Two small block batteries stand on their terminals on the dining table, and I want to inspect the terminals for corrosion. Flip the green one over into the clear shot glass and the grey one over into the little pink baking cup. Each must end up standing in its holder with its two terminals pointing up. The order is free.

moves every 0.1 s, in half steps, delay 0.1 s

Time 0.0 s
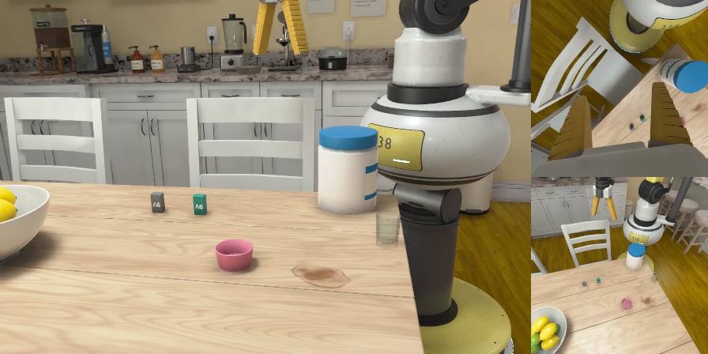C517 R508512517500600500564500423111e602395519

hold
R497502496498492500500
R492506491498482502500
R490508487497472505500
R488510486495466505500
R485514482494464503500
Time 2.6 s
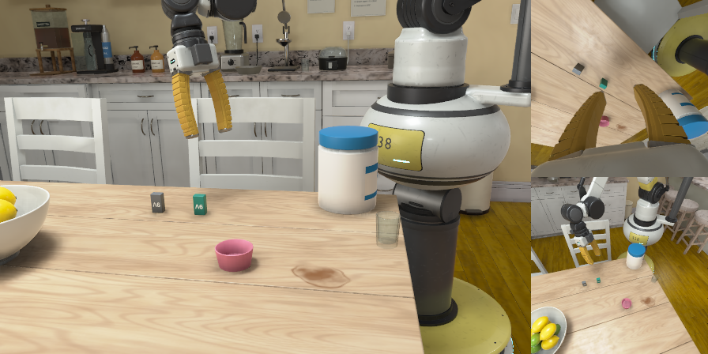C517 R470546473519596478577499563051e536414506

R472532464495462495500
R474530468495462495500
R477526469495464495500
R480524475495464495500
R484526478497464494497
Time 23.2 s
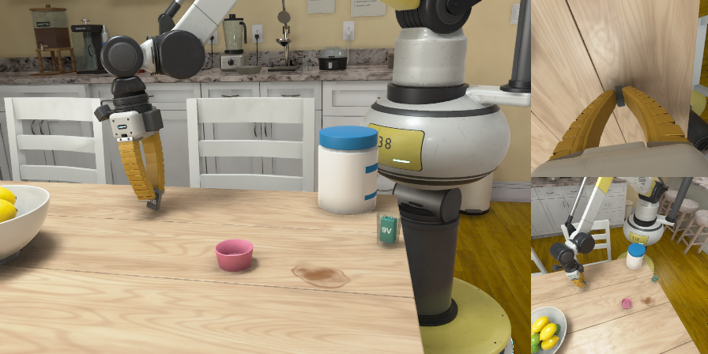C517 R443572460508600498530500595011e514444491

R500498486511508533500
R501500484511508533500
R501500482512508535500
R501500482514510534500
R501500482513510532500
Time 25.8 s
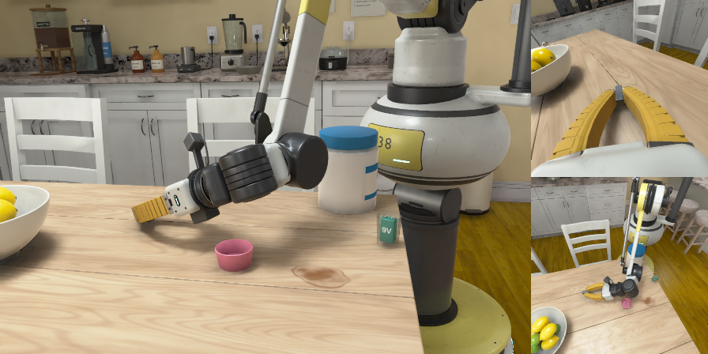C517 R444575445425541552558500582011e530467452

R500504500
hold
hold
hold
hold
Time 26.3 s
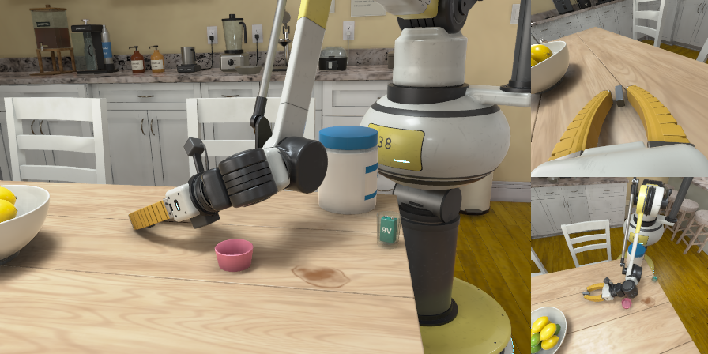C517 R444577445425542552558501582035e529469452

hold
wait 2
R498500500494500491500
R496500503487500480500
R497500505482500475500
R497500505481498471500
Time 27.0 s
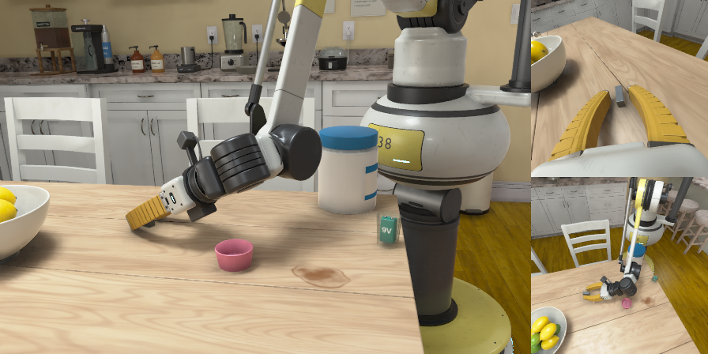C517 R443577445430552549558501582035e529464454

R494500503481498469500
R494498503479500469500
R496500503479500471500
R495500505479500469500
R495500505479500469500
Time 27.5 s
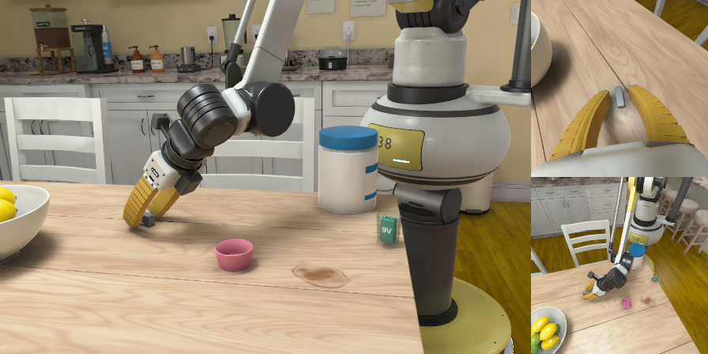C517 R442577446448577536558501582035e526451463

R496500503479498469500
R496500503479498469500
R495500505479500471500
R494502503479500471500
R496502503479500469500
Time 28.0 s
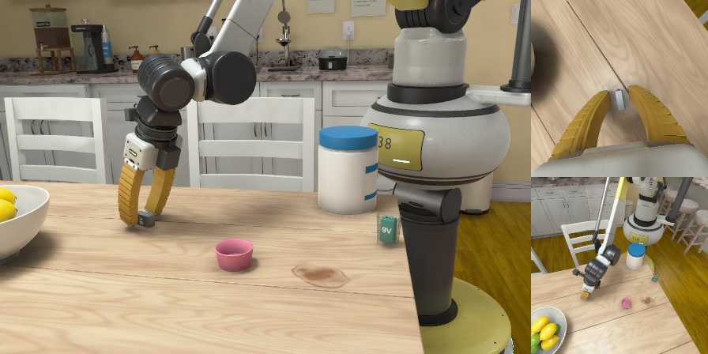C517 R441577447472594519558500582035e522445474

R494502503479500469500
R495500505481500471500
R497502505481498471500
R496502503479500469500
R494502503479500469500
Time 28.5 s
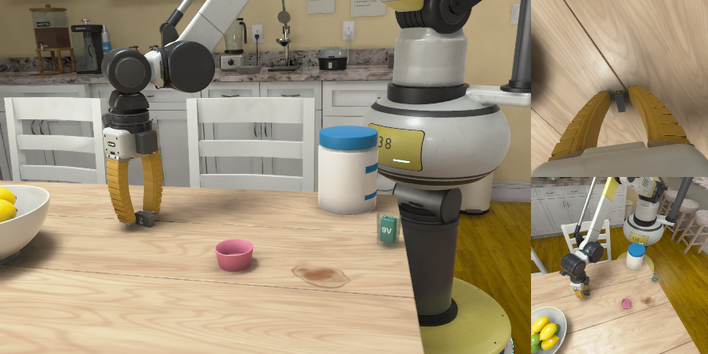C517 R440577448499600501557500582035e516447482

R494502503479500469500
R496502503479500471500
R497502505479500471500
R497502505482500475500
R496502503487500480500
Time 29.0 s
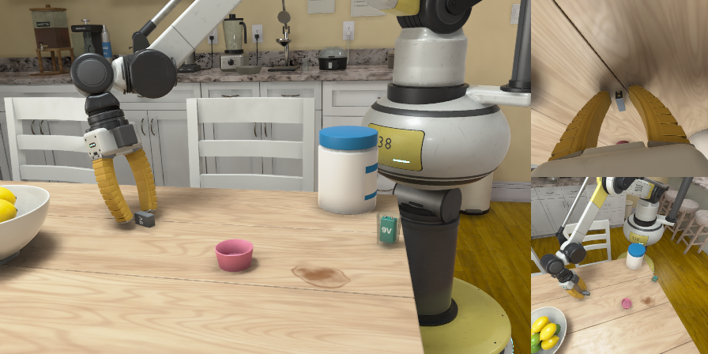C517 R439577449526595481557500582035e508458490

R498502500492500489500
R500500500497500496500
R500500500
hold
R500502500500500500493
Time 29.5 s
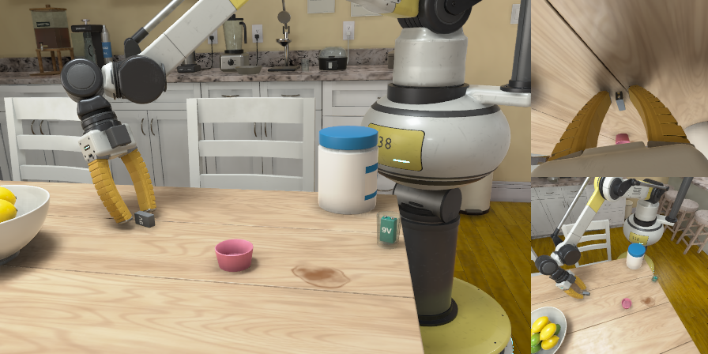C517 R438577449533591477557500582035e505464492

R500502500
R498504498500502500464
R498504498
R500502500500500500500
hold
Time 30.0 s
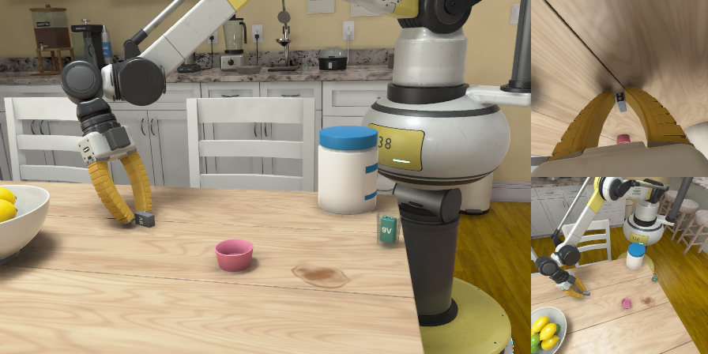C517 R438578449533591477558500582013e505465492

hold
hold
hold
hold
R504488497503500504500
R507476495508500509500
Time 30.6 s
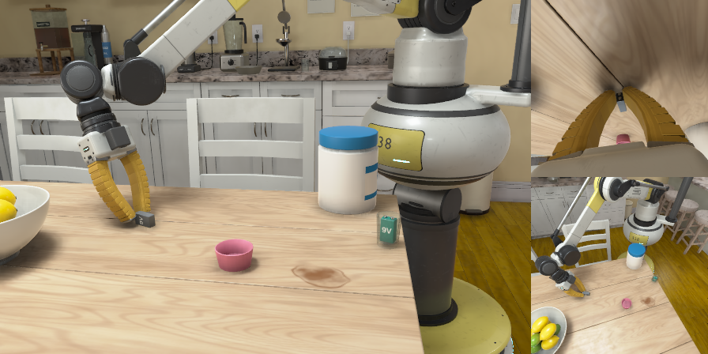C517 R438578449533592477558500582011e505465492

R511472490513498518500
R514478486516498526500
R521480480519498529500
R526480475521498531500
R532480472521498531500
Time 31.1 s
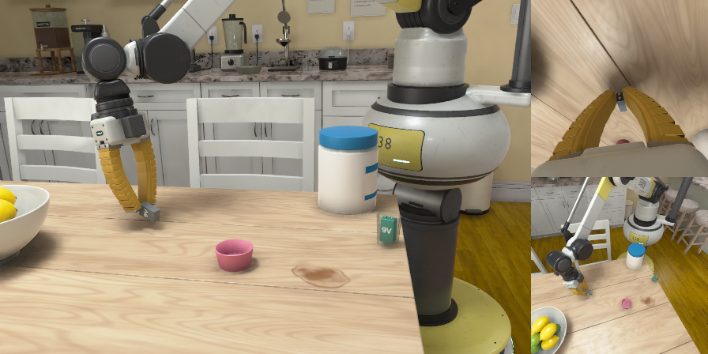C517 R442571445514599490557500582011e513450487

R539480467521496531500
R542482463519496529500
R544484460519498529500
R549482455519498531500
R553482453519498531500
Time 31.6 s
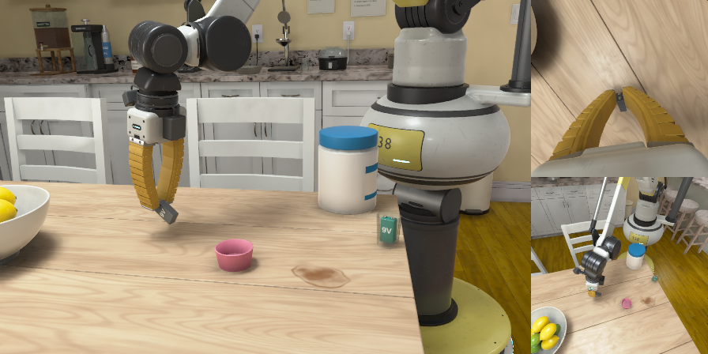C517 R453567435485598510555500584011e526437476

R555484452519498529500
R555484452519498529500
R557484452519498531500
R555486452519498531500
R551488453519500529500
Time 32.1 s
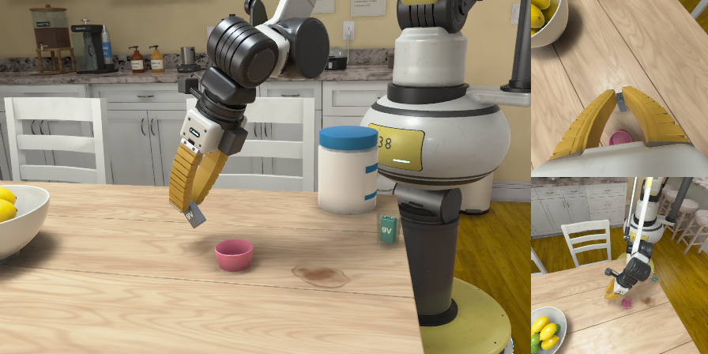C517 R468562422457587526553501585011e541434462

R549488455519500529500
R546490460519498529500
R542492463519498531500
R535494468519498531500
R532496472519498531500
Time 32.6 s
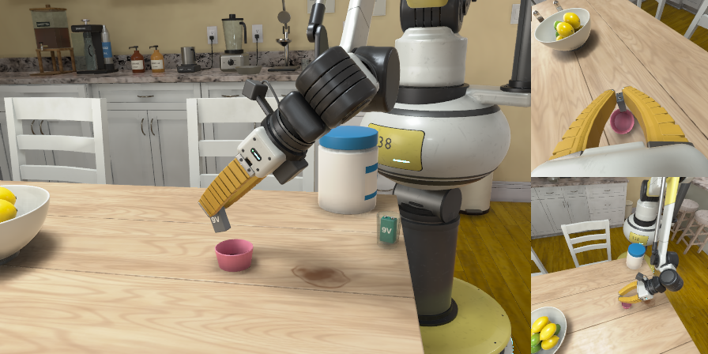C517 R480559411435565539551500586011e553441448

R527498477517498530500
R519502483515500528500
R514508488511500520500
R511514490508500513500
R507510495
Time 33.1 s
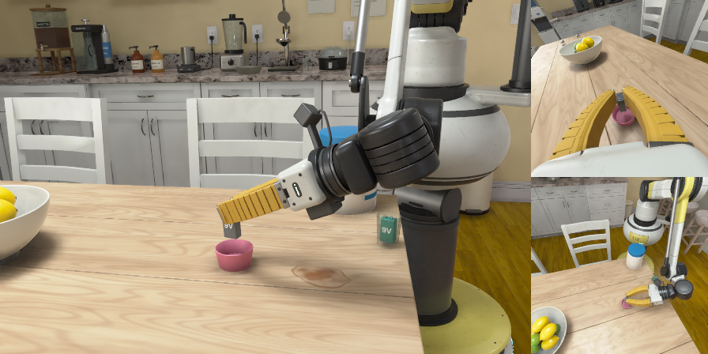C517 R486560406422542546550500586011e560455437

hold
hold
hold
R498510500498500500500
R496522503496500501500
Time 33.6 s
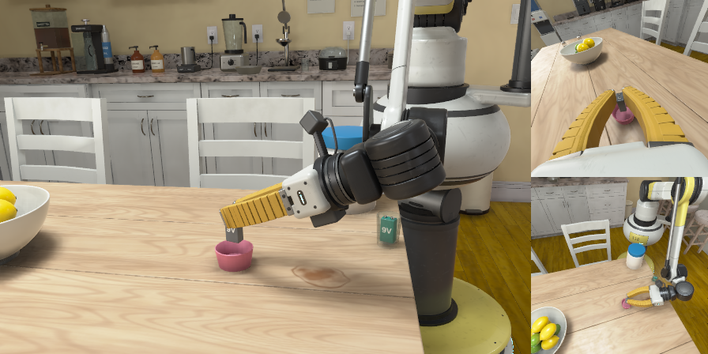C517 R487561405421541546550500586011e561458436

R498528502
R500528500498500498500
R500524500
R500518500500500500523
R500510500
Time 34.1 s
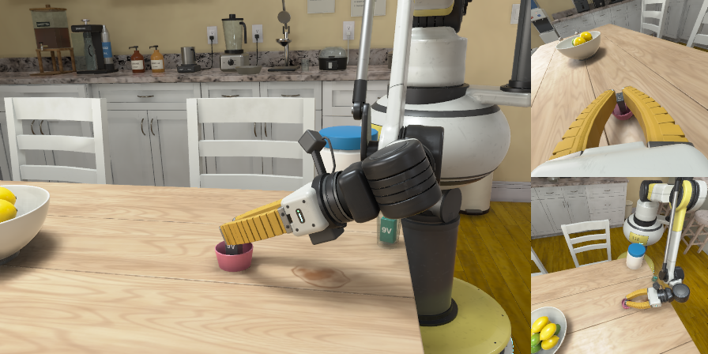C517 R486568406421542545550502586011e560463435

hold
hold
hold
hold
hold
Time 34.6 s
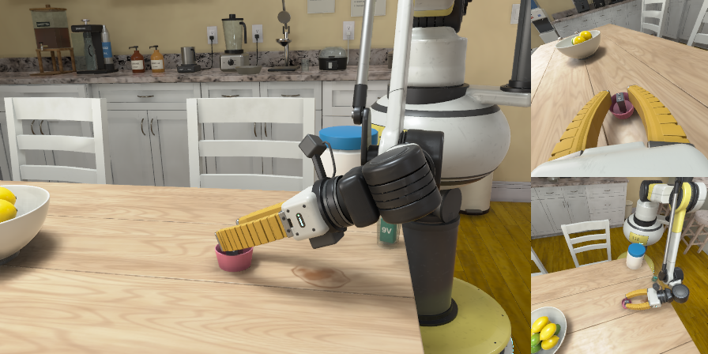C517 R486569406421541545550502586032e560464434

hold
R502478500
R504454497498500498500
R513436492495500493500
R522428488494500487539
R528430485491498483500
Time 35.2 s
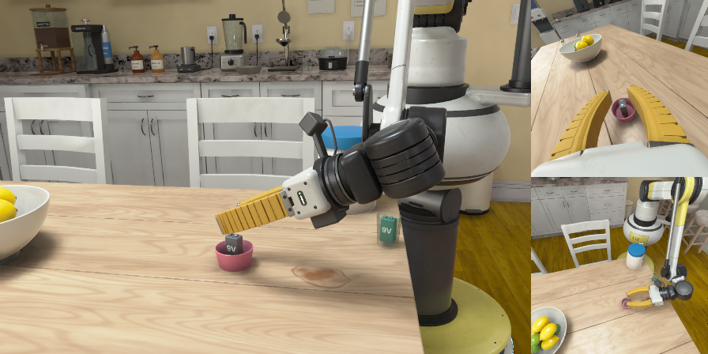C517 R487560405422544544550502586032e561455437

R528438485489498482540
R524454488489500484540
R517470491491500485540
R509484494496500490540
R502496498499500496538
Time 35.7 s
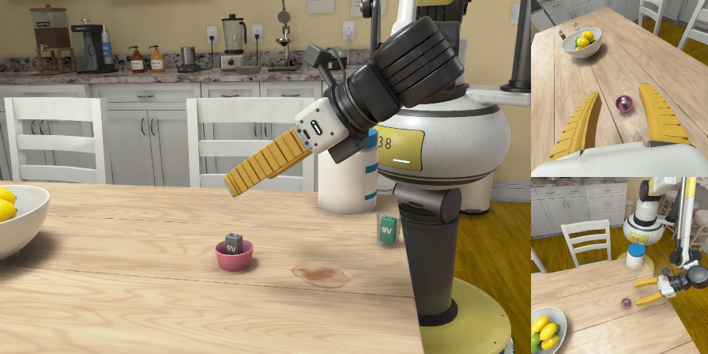C517 R494546401430560539550502586073e565436446

hold
R500500500
hold
R500500500
hold
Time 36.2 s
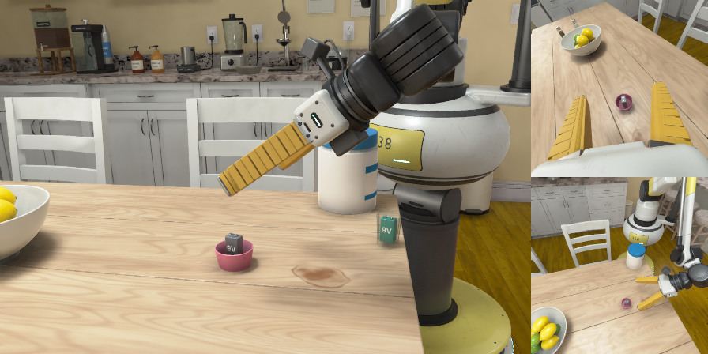C517 R494545401431561539550502586111e565435447

hold
hold
hold
hold
hold
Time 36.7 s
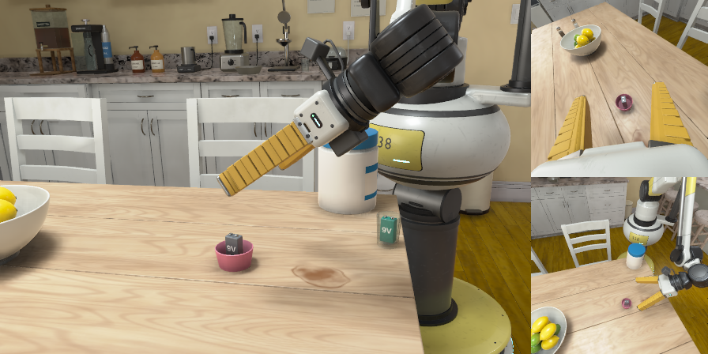C517 R494545401431561539550502586111e565435446

hold
hold
hold
hold
hold
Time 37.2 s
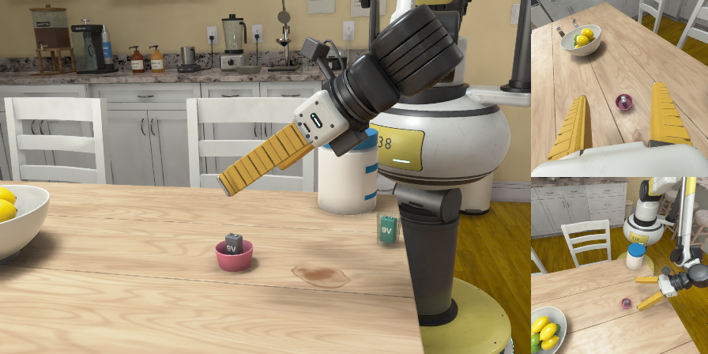C517 R494545401431561539550502586111e565435446

done
